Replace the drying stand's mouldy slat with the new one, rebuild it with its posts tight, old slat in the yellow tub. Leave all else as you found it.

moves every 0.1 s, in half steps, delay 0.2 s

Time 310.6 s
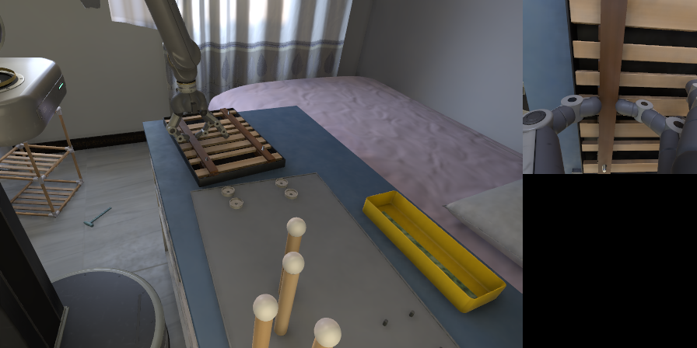C535 R451634492504600502589495546018t500476659i530611667m500518660r470610668e416475461

hold
R502500500
R502502500
R500504500
R500504498
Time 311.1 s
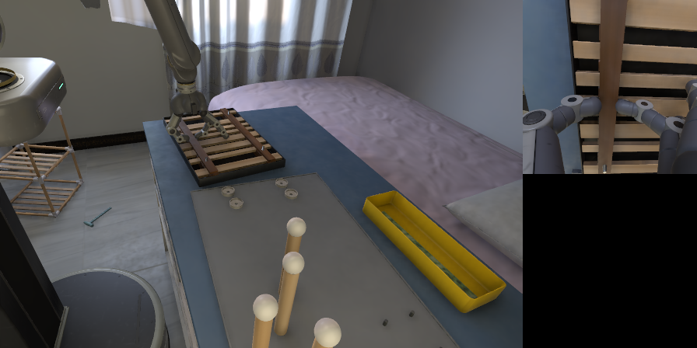C535 R451634492504600502589495546018t500476659i530611667m500518660r470610668e416476462

hold
hold
Rt500501499m500498499
Rt500499500m500499500
Rt500498500m500502500
R500500500t500497500m500503500
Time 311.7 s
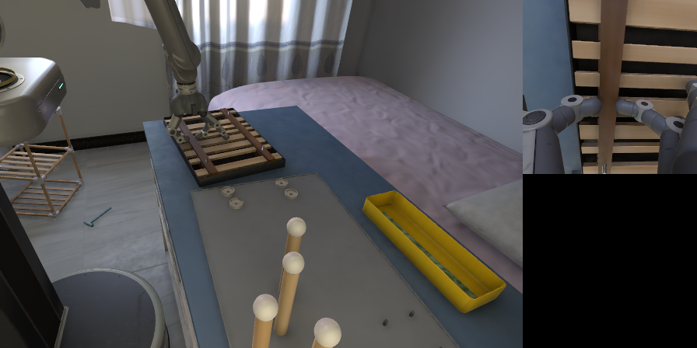C535 R451635492504600502589495546018t500477659i530611667m500518660r470610668e417476462

Rt500495500i500502499m500507500r500502499
Ri500507495m500507500r500508495
Ri500510493r500511492
Ri500509493r500509493
R500496500t500497500i500506494m500504500r500506495
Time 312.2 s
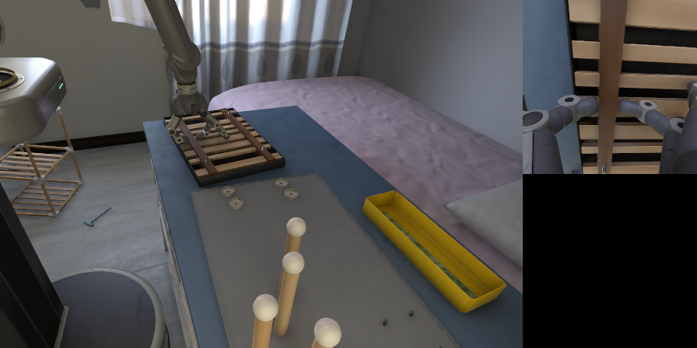C535 R451635492504600502589495546026t500473659i530612667m500522660r470612667e417476462

R500482498t500494500i500504496m500506500r500504496
R504466492
R514452478
R527454455500504500500
R546476423500506500500
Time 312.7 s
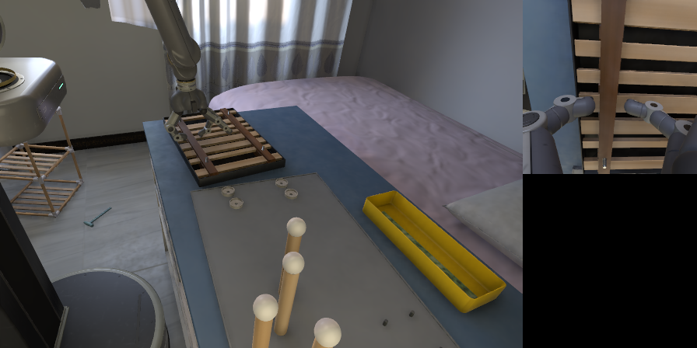C535 R451632492504600502589495546038t500468658i530623658m500530661r470623658e416473460

R560498399500508500500r500501500
R566508389500508500500
R569510385500508500500
R567508385500508500500
R569508385500508500500
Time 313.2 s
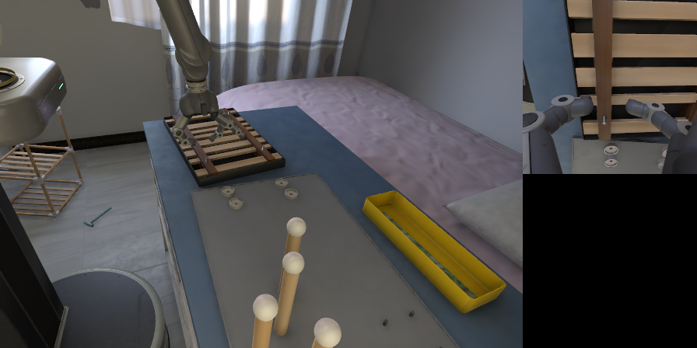C535 R462625473505600502591495542043t500466658i530624657m500532661r470625656e426467446

R569508385500508500500
R562514395500508500500
R548530419500506500500
R531542447498504500500
R515542474
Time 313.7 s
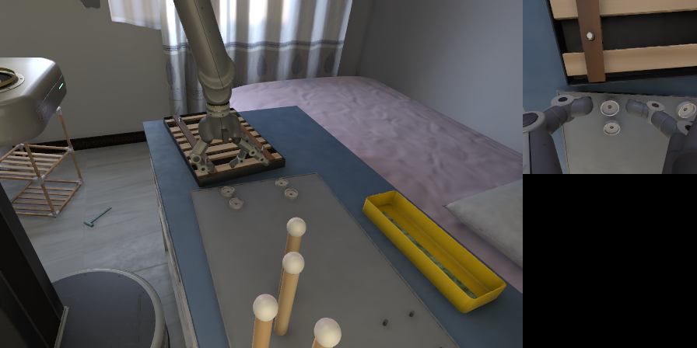C535 R483629439505600502594495535043t500465658i530624657m500532661r470625657e442469425

R504532492
R500516498
hold
hold
hold
